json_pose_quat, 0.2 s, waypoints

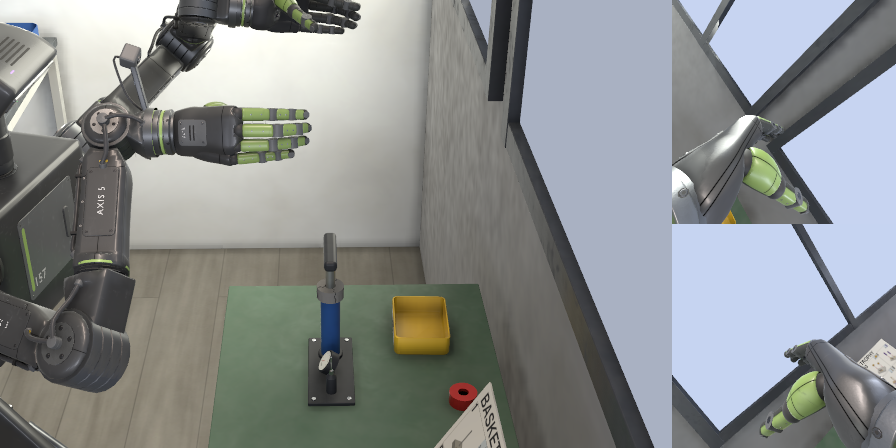R 492 -18 560, 65 74 -18, 75 -59 29, 96, tips 15 -12 123, 21 106 124, 4 106 125, -13 107 122, -28 104 102. L 481 322 583, 93 -34 -13, -34 -94 5, 96, tips 15 12 123, 21 -106 124, 4 -106 125, -13 -107 122, -28 -104 102. Base. Camera 880 -1175 1128, -22 83 -52, 97 26 0
{"right": {"position": [0.492, -0.018, 0.560], "rotation": [0.176, -0.645, -0.416, -0.616], "gripper": 0.096, "thumb": [0.015, -0.012, 0.123], "index": [0.021, 0.106, 0.124], "middle": [0.004, 0.106, 0.125], "ring": [-0.013, 0.107, 0.122], "little": [-0.028, 0.104, 0.102]}, "left": {"position": [0.481, 0.322, 0.583], "rotation": [0.133, 0.742, -0.112, 0.648], "gripper": 0.096, "thumb": [0.015, 0.012, 0.123], "index": [0.021, -0.106, 0.124], "middle": [0.004, -0.106, 0.125], "ring": [-0.013, -0.107, 0.122], "little": [-0.028, -0.104, 0.102]}, "base": [0.000, 0.000, 0.000]}

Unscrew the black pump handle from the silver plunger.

{"right": {"position": [0.493, -0.019, 0.560], "rotation": [0.177, -0.645, -0.415, -0.617]}, "left": {"position": [0.482, 0.321, 0.583], "rotation": [0.132, 0.742, -0.113, 0.648]}, "base": [0.018, 0.085, -0.115]}
